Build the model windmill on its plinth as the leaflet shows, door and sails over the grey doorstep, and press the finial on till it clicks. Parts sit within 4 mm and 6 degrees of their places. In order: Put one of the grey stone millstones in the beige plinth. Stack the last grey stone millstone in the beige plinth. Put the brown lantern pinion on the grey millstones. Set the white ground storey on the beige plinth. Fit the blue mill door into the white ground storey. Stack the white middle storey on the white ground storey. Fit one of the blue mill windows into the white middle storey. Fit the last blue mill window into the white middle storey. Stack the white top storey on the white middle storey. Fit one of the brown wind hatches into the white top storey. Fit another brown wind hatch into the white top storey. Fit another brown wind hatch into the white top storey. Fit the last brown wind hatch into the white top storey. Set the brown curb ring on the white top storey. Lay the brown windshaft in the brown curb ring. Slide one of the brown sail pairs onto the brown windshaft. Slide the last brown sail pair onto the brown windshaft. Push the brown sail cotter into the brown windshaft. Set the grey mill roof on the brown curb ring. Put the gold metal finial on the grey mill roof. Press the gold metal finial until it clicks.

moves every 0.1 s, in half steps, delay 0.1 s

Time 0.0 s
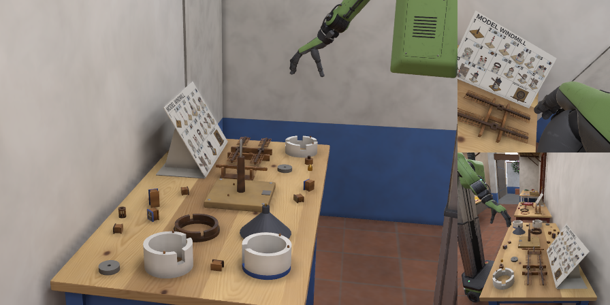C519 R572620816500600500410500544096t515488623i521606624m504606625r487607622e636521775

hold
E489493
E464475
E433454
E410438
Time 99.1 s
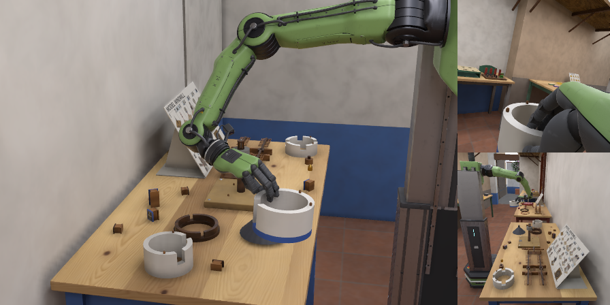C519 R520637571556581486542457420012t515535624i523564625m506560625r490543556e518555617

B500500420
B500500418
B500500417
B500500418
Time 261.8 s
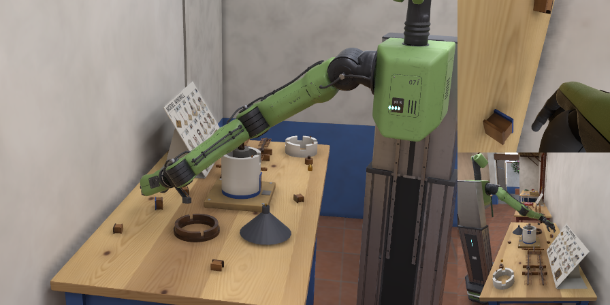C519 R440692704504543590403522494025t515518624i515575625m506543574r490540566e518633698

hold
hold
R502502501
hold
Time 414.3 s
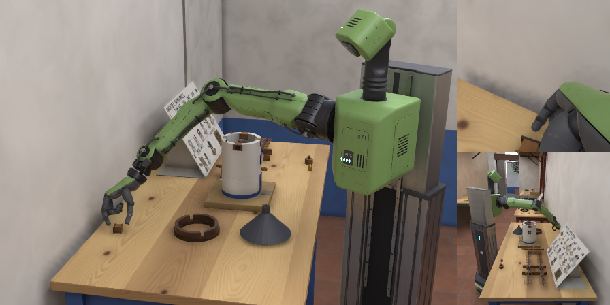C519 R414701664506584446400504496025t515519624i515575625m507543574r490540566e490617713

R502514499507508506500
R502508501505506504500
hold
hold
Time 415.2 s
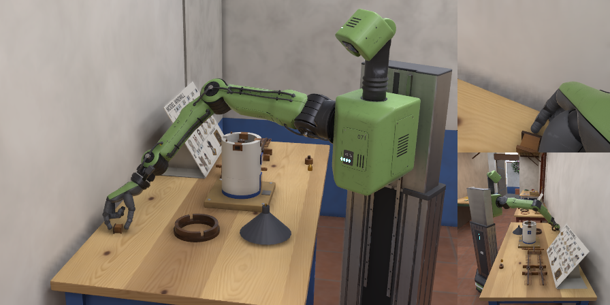C519 R415704664499586449400500502020t515522624i515571625m507543574r490540566e490617713

Rt500503500i500497500
Ri500497500
Rt500503500i500497500
Rt500503500i500497500
Ri500497500
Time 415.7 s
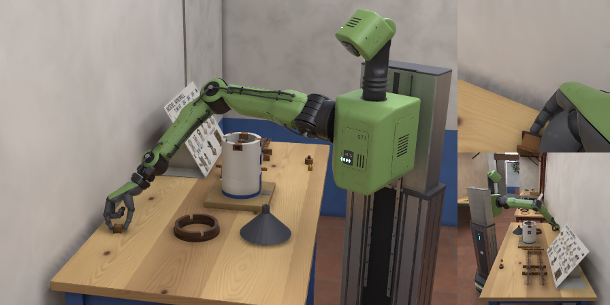C519 R415704664499586450400500502015t515526624i515568625m507543574r490540566e490617713

Rt500503500i500497500
Rt500503500i500496500
Rt499500500i499500500
Rt500504499i501496499r500500499
Rt500508498i501492498m500500497r500500497
Rt501510497i502490497
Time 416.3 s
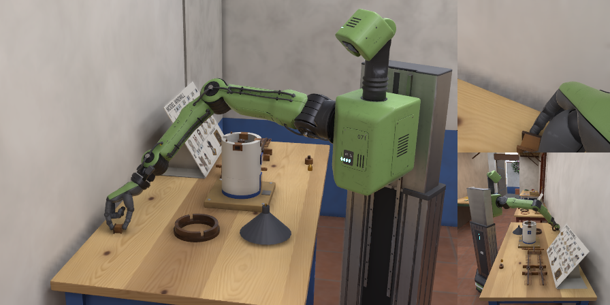C519 R415704664499586450400500502011t515528624i515566625m507543574r490540566e490617713

Rm500500497r500500497
Rt501510497i501490497m500500497r500500497
Rm500500497
Rt501510498m500500497r500500497
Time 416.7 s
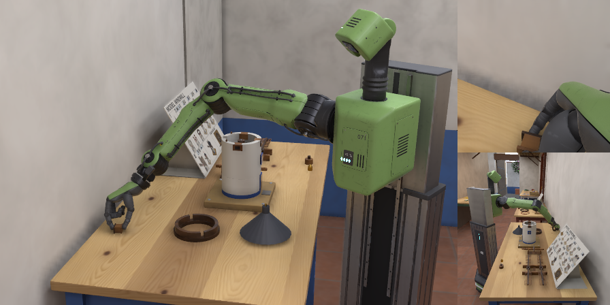C519 R415704664499586450400500502010t515529624i516564625m507543570r490540562e490617713

hold
Rm500500497r500501497
R500496500
R500486500e501488502
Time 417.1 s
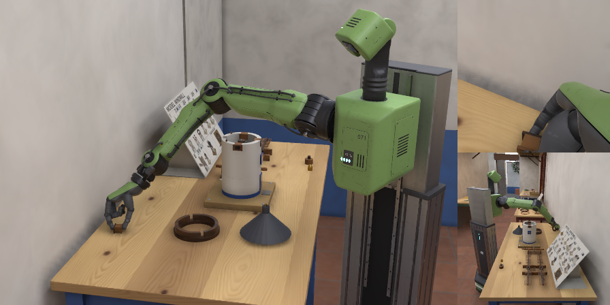C519 R415704664499586450400500502010t515529624i515564625m507543567r490540559e490617713

R500472500m500501498r500501499e501474502
R502460501e501464502
R502448501e502456501
R502444501m500501499r500501499e500454500
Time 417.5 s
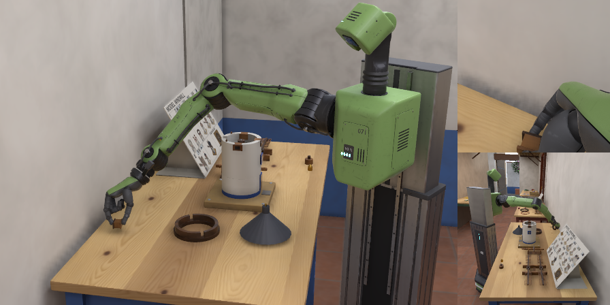C519 R414699664499586449400500502010t515529624i515564625m507544564r490542557e490612713

R502446501e500456500
R504448501e500456500
R504448501e500456500
R506448502e500456500
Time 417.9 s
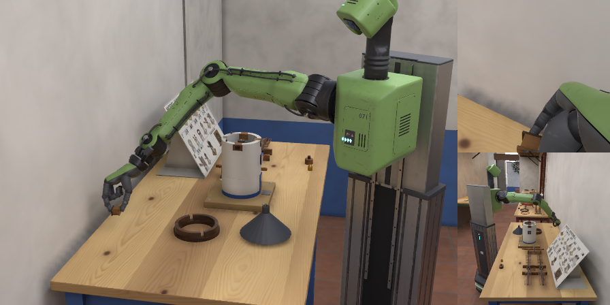C519 R414688664500586449400500501011t515529624i515564625m507545563r490543556e490601713

R506450502e500456500
R506452502e500456500
R506450502e500456500
R506454502e500456500
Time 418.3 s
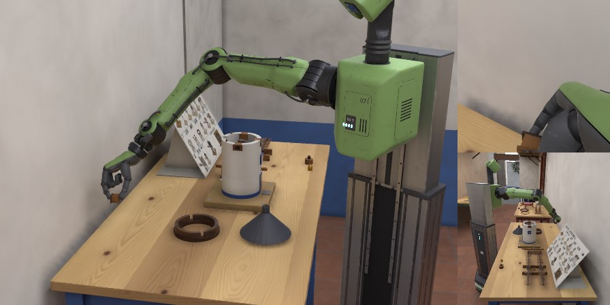C519 R414678664500586449400500501011t515529624i515564625m507545563r490543556e490591713

R504464501e500458500
R504480501e500474500
hold
hold
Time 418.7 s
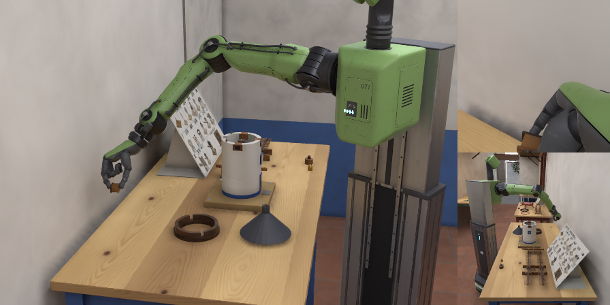C519 R415670664499586450400500502011t515529624i515564625m507545563r490543556e490583713

hold
R501498498
hold
R501490490498498499500
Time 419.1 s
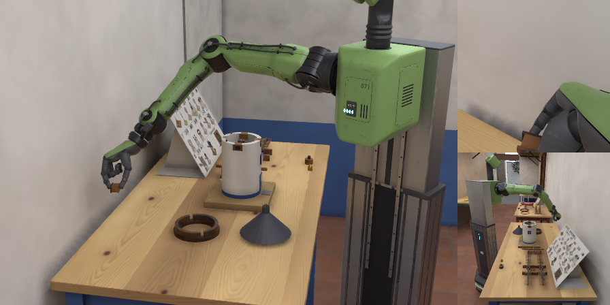C519 R415671664499586449400500502011t515529624i515564625m507545563r490543556e490583713

R496476476494494498500
R495458457488488497500
R497440443485482496500
R499426435481478493500
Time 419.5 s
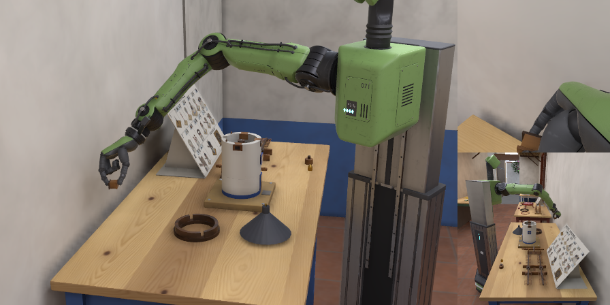C519 R415664657504583445400502495011t515529624i515564625m507545563r490543556e490581712

R504418435481476493500
R508416440483476493500
R512420449485478494500
R513436462489482495500
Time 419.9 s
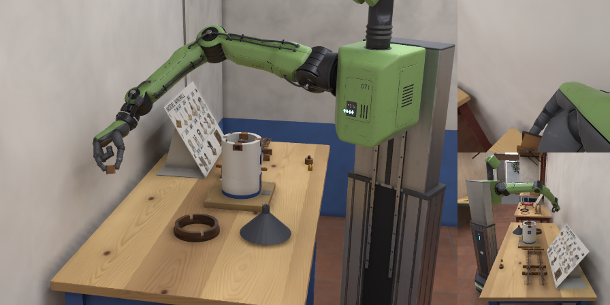C519 R416647644519575437403506477011t515529624i515564625m507545563r490543556e488575708

R511454474493488496500
R509470484495492496500
hold
hold
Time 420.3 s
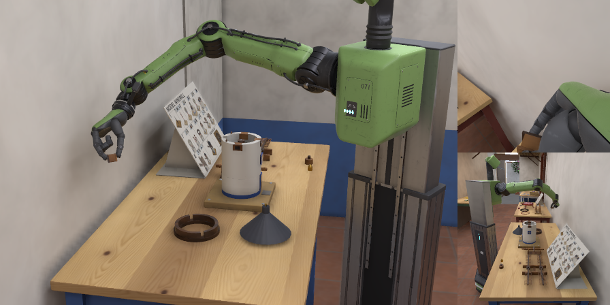C519 R419638639527571435405507469011t515529624i515564625m507545563r490543556e488571707

hold
B497500497
B489500490
B476500479
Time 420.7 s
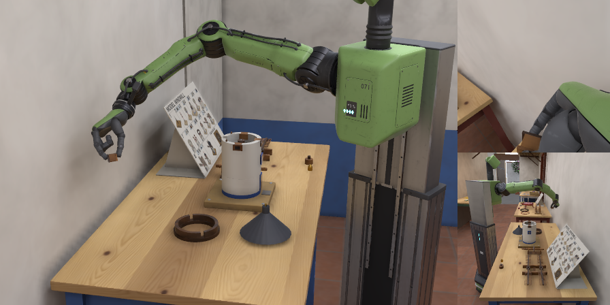C519 R419638640527571435405508470011t515529624i515564625m507545563r490543556e488571707

B464501467
R508494510 B453502457
R506494510 B445503450
B439503447
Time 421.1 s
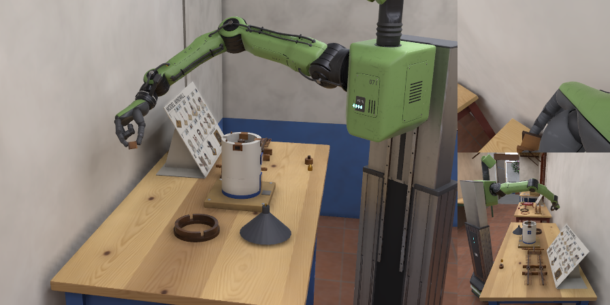C519 R431638672520571432402508480011t515529624i515564625m507545563r490543556e504571727

R502498500 B436503444
B435503444
B438503445
B443503449
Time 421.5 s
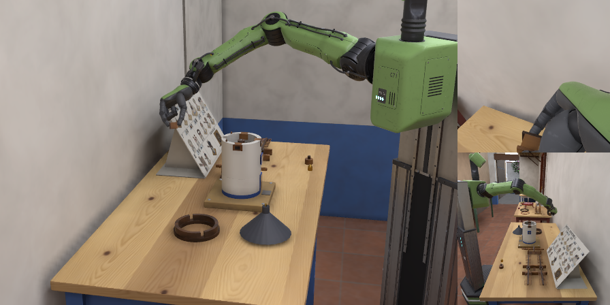C519 R458638719508571430400507496011t515529624i515564625m507545563r490543556e539571761

B450502456
B460502465
R495500492 B471501475
B484501487
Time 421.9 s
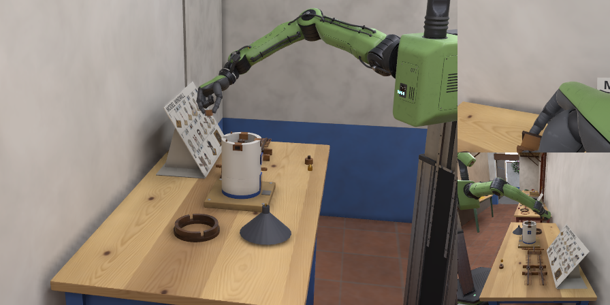C519 R484637751499571429401507509011t515529624i515564625m507545563r490543556e571571783

R495502493
hold
hold
hold
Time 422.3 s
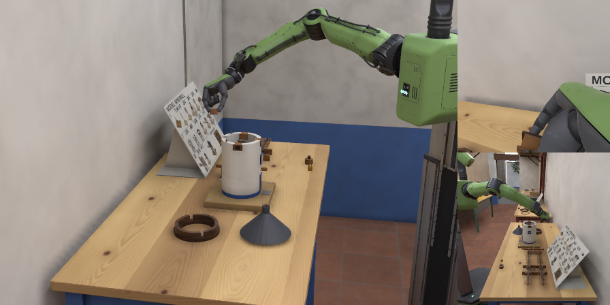C519 R485638752498571430401508510011t515529624i515564625m507545563r490543556e577571787

hold
R502498500
hold
hold
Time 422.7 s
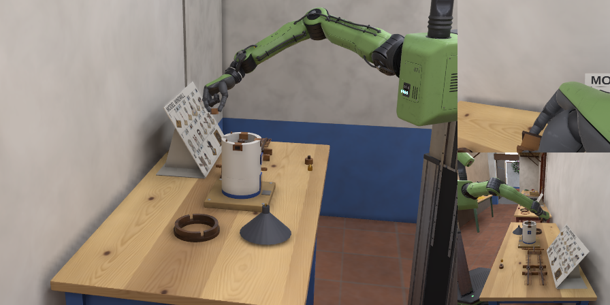C519 R486637753498571430401507510011t515529624i515564625m507545563r490543556e577571787

hold
hold
R504510483502502502500
R507522463
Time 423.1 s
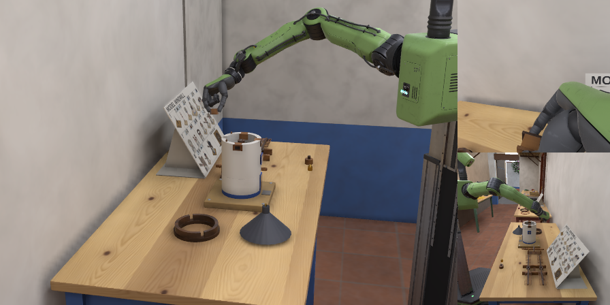C519 R486638752498571430401507510011t515529624i515564625m507545563r490543556e577571787

R513532441505504503500
R520538430507506505500
R528536429509506505500
R533530434509504505500
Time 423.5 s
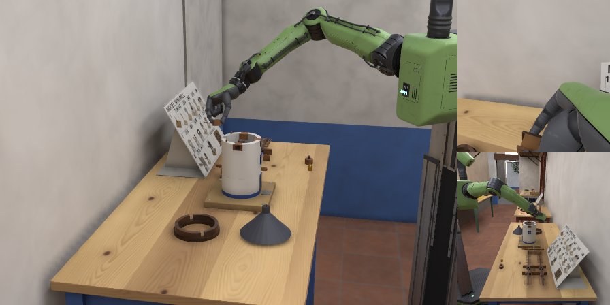C519 R489645740493574433401504514011t515529624i515564625m507545563r490543556e576571787

R529520449
R521512466502502502500
R510506484
hold
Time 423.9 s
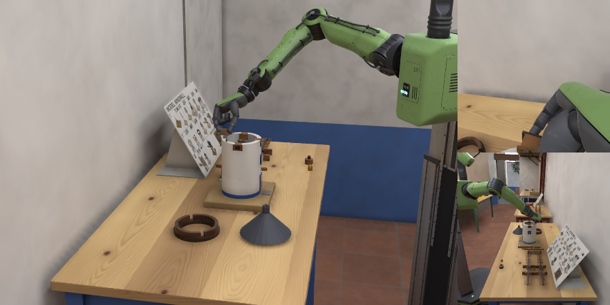C519 R495649730491576436401501516011t515529624i515564625m507545563r490543556e576571786

R500500500500500500500
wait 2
R500502498502502498500
R499504496502504498500
hold
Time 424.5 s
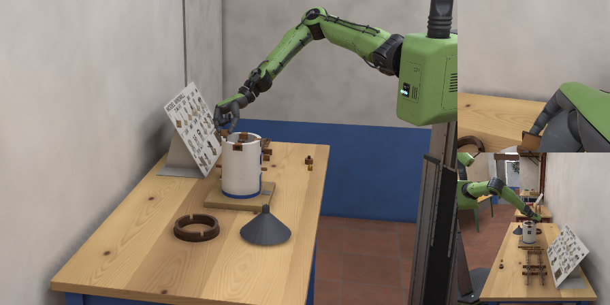C519 R495650730491577436402502517011t515529624i515564625m507545563r490543556e576571786

R500502498500502500500
R500504500502502500500
R500504498504500499500
R502502498504500499500
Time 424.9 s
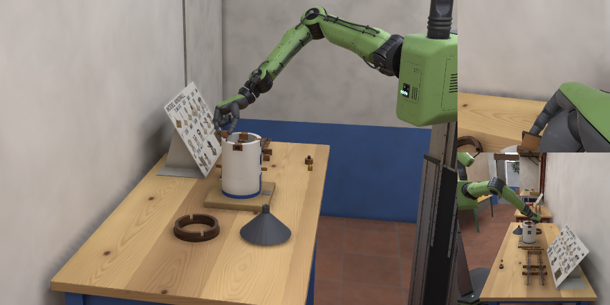C519 R495650730490577438402502519011t515529624i515564625m507545563r490543556e575570785

R502502500
hold
R501502504498500500500
R501502504500500500500
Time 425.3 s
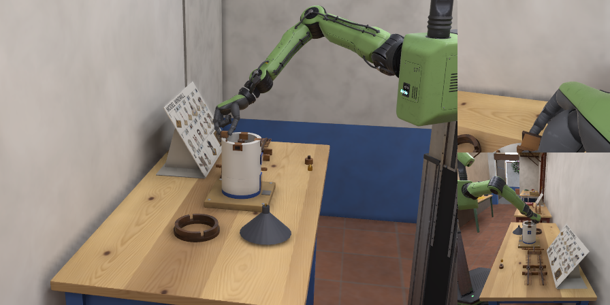C519 R495651730490578438402502519011t515529624i515564625m507545563r490543556e574569784

R500502500
R500504498504500497500t500511497r500501500
R499504496506500497500
R497504496506500499500
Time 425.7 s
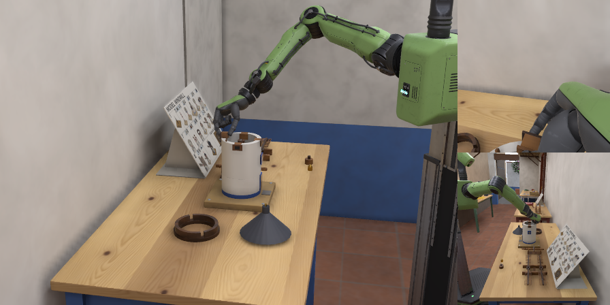C519 R495652730491579439402503519011t515529624i515564625m507545563r490543556e574569784

R499504496506500499500
R499504496506500499500
R499504496
R500502498502500500500
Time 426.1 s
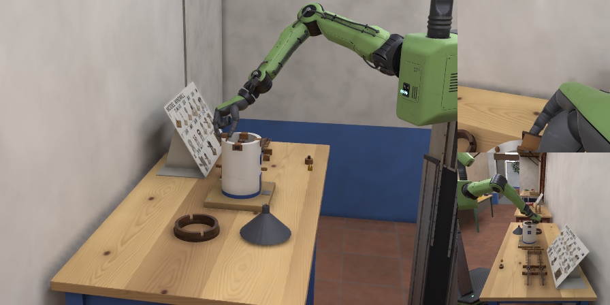C519 R495653730491582443402502519010t515529624i515564625m507545563r490543556e572567782

hold
hold
hold
R500502500
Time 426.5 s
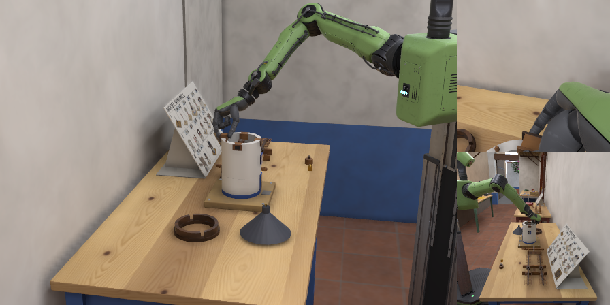C519 R495653730491582443402502519010t515529624i515564625m507545563r490543556e571567781

R500512500e497508496
R500518500e498516498
R500516498e498512498
R500504500500500500500e500504498
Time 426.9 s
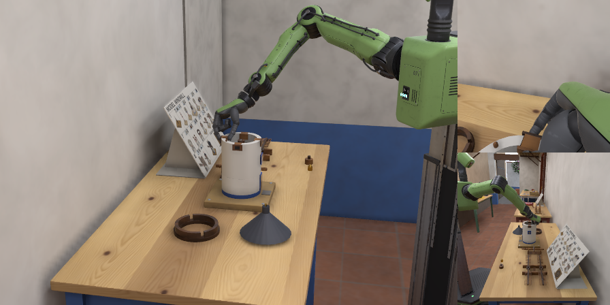C519 R495656730491582443402503519010t515529624i515564625m507545563r490543556e571569781

hold
hold
hold
Rt501508498i501493499
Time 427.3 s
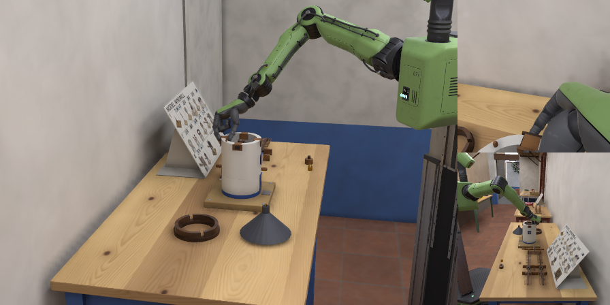C519 R495656730491582444402503519011t515529624i515564625m507545563r490543556e571569781

Rt500503500i500498500
Rt500499500i500501500
Rt500498500i500502500
Rt500497500i500503500
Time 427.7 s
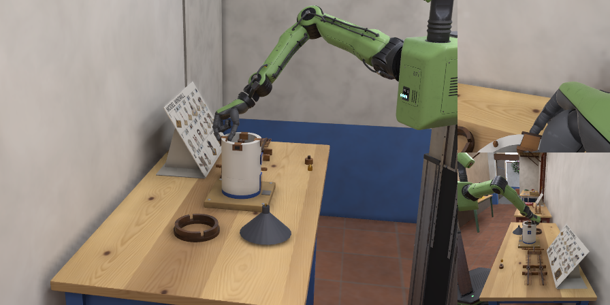C519 R495656730491582444402503519013t515528624i515566625m507545563r490543556e571569781

Rt500496500i500504500
R500500498t500494500i500505500m500499505r500498504
Ri500505500m499499506r500497506
Rm499500506r500497507
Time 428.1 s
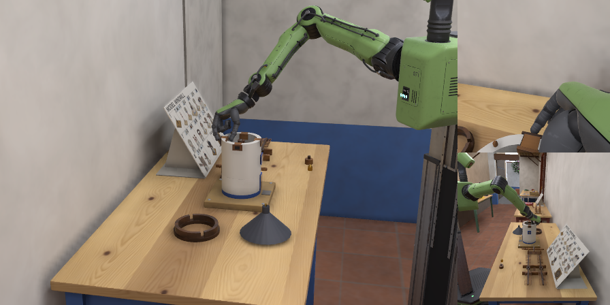C519 R495656730491582444402503519020t515523624i515571625m507544565r490542558e571569781

Rt500498500m500500506r500499505
Rm500499505r500500504
R500500500
Rm500500502
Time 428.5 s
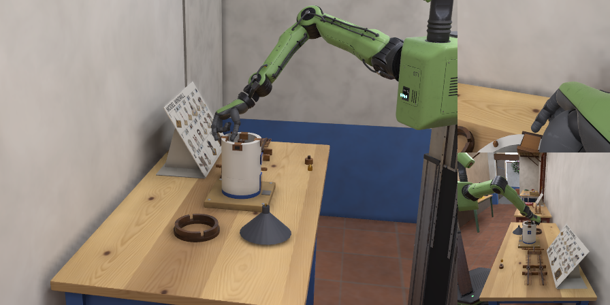C519 R495656730491582444402503519023t515520624i515573625m506543573r490540565e571569781

Rr500500501
hold
R500496498
R498490498496498503500
R496482499494496503500
R493478497495496505500
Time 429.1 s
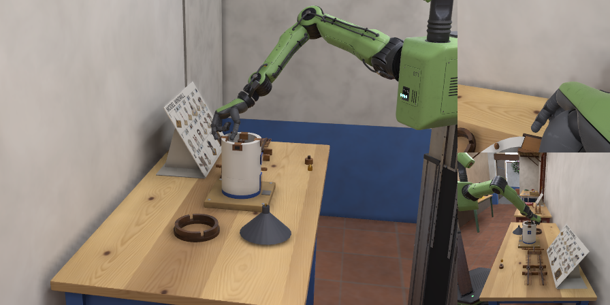C519 R494654729491581442402502518023t515520624i515573625m506544574r490540566e572569781

R493476497495496505500
R493478497494496503500
R496486499
R500494498498498500500
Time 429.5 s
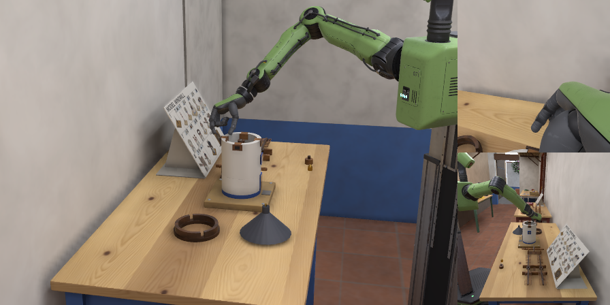C519 R493650729491579439401500515023t515520624i515573625m506544574r490540566e573570783

R500498500
hold
hold
Rt500497501i501505501m499500504
Rt500487502i502515502m499505523
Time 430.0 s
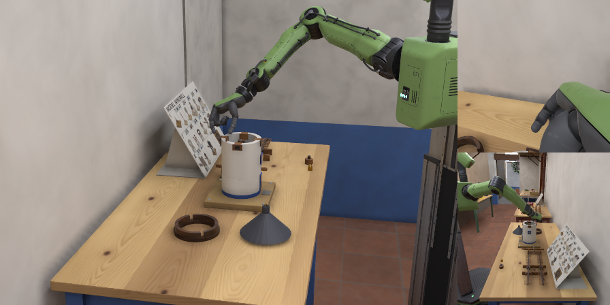C519 R493649729491578438401500515023t515520624i515573625m506544574r490540566e574570783

Rt500476501i506525501m498527544
Rt501473498i506523499m499551545
Rt501480497i506517497m498553527
Rm503533507
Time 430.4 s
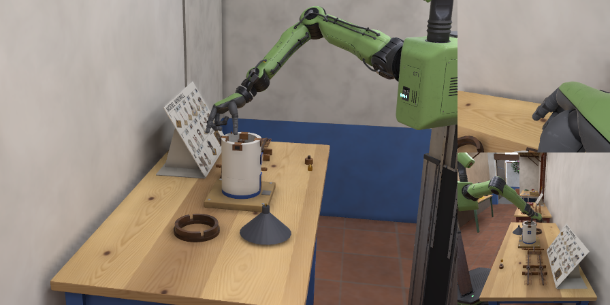C519 R493649729491578438401500515069t515498626i520598627m503567618r490540566e574570783

Rt500496499m502518500
hold
R500498498t500503501i501496501m501495500
R495486497496498501500t500511502i501488501m500489500
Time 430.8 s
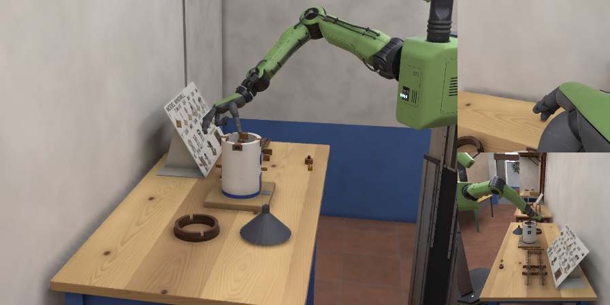C519 R493649729491578438401500515096t515488623i523605625m506605626r490540566e574570783

R489470496492494501500t500511501m500489500
R487454496490490501500t500512500i500493499m500488500
R488446498490488501500t500509500i500493499m500488500
R490454498492490501500t500511500i500490500m500488500
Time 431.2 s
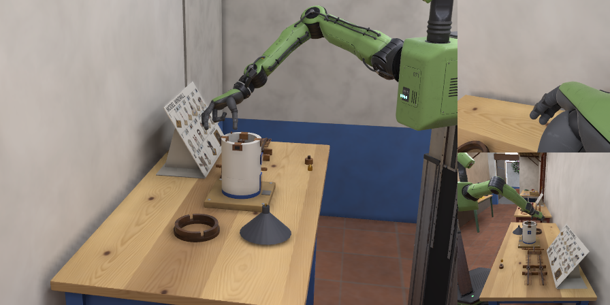C519 R491644728493575434401500511077t515500625i524592626m506592626r490540566e574569784

R494468499494494501500t500512500i500489500m500488500
R498484498t500510500i500489500m500488500
Rt500510500i500489500m500488500
Rt500509500i500488500m500494500
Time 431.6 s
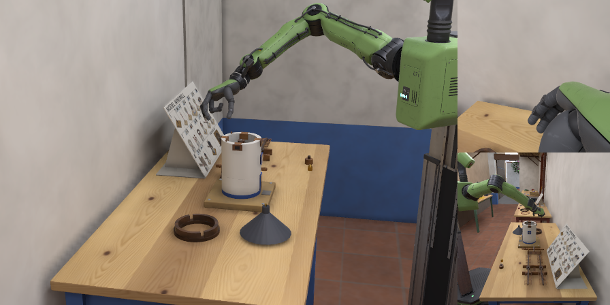C519 R490636728496572431400500506050t515513625i524580626m506576626r490540566e575567784

Rt500510500i500494500m500496500
Rt500502499i500497499m500497499
Rt501511497i499493498m500493497r500500498
Rt500502499i500498499m500499499r500499500
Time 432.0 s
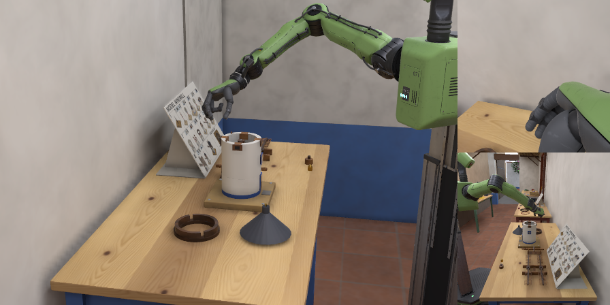C519 R490636727496572431400500506031t515523625i524570626m506568625r490540566e575567784

Rt500510498i499495499m500497499r500500498
Rt501513497i499494499m500495499r500500497
Rt500498501i500502501m500501501r500500501
Rt499493502m500505501
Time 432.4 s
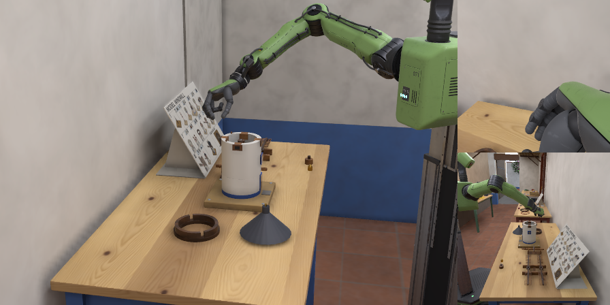C519 R490636727496572431400500506016t516533622i523564624m506564624r490540564e575567784

Rm500506502
B503500503
B512500510
B524500520
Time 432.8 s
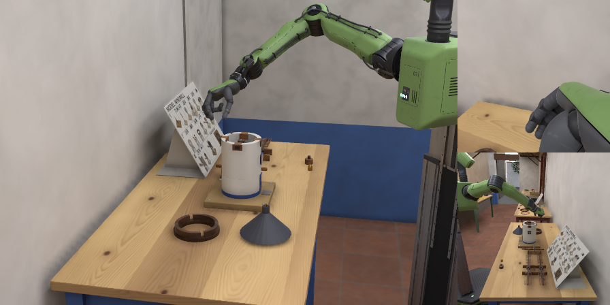C519 R490636727497572431400500505027t515526624i523568625m506568625r490540566e574567783

R493502493 B537501525
B547501531
R496502494500498500500 B555501539
B560501546
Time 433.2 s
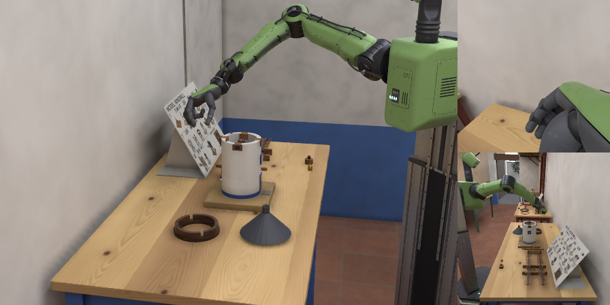C519 R473636703504572431400500495027t515526624i523568625m506568625r490540566e552567768

B564501551
B564502553
R500500496 B562501553
B557501549
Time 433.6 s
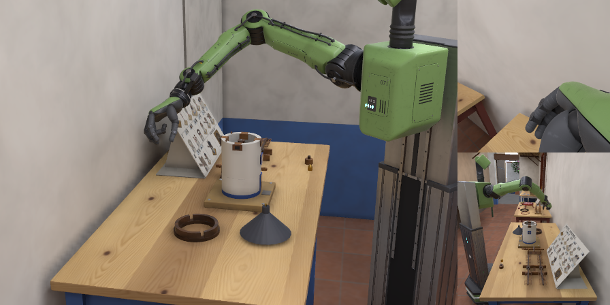C519 R449636661515572432402500479027t515526624i523568625m506568625r490540566e517567738

B549501544
B539500537
B528500526
R505496505 B516499516
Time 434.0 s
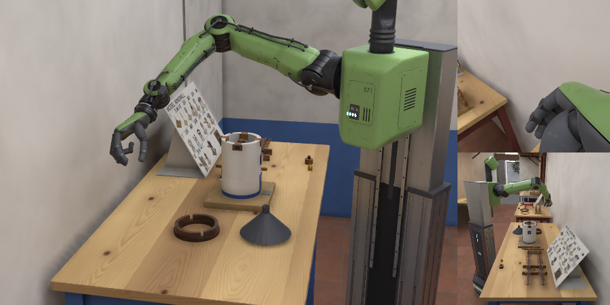C519 R434636623524572435406500466027t515526624i523568625m506568625r490540566e492567709

R504498507
hold
R503496505
hold
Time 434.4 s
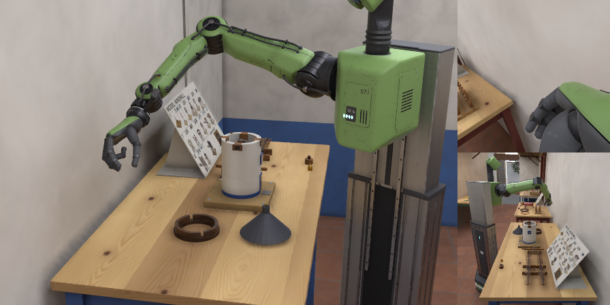C519 R433636617525572435407500464027t515526624i523568625m506568625r490540566e488568703

hold
hold
hold
hold
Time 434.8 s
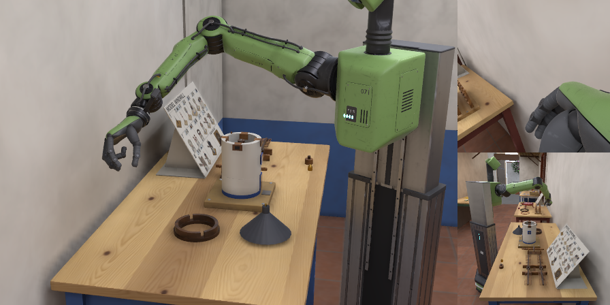C519 R432636616525572435407500464027t515526624i523568625m506568625r490540566e488567703

R500504500 B500500500
R501516498e500516500
R501528498e500528500
R500532500e500532500
